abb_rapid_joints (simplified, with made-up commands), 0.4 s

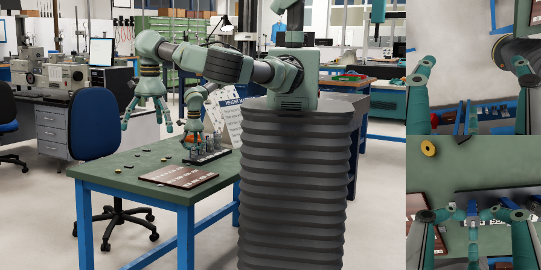R joints 84 50 -112 101 -121 78 -3, 466 -291 51, -1 0 -100, -81 -58 1, 25, tips 0 -22 132, 18 9 133, -17 10 133. L joints 113 71 -101 106 -122 121 -96, 424 419 304, 0 0 -100, 0 -100 0, 142, tips 0 82 147, 71 -41 147, -71 -41 147. Torso joints 435. Base. Camera -39 1744 582, 22 -95 -22, -97 -22 1
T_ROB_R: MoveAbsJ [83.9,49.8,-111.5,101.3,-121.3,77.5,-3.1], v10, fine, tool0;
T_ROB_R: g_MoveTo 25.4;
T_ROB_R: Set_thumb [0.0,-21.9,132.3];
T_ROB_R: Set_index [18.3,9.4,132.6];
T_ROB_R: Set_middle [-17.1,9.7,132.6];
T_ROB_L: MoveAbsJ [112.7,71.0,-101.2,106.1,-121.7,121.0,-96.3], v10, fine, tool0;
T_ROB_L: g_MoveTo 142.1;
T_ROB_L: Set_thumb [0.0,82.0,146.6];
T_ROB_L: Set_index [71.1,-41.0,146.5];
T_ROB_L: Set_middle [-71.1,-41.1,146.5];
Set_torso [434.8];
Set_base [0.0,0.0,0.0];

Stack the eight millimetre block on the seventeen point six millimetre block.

T_ROB_R: MoveAbsJ [83.4,49.6,-111.5,100.9,-121.5,77.1,-3.0], v10, fine, tool0;
T_ROB_R: g_MoveTo 32.3;
T_ROB_R: Set_thumb [0.0,-26.3,132.4];
T_ROB_R: Set_index [21.3,12.0,132.9];
T_ROB_R: Set_middle [-20.8,12.0,132.7];
Set_base [-0.2,-0.1,0.0];
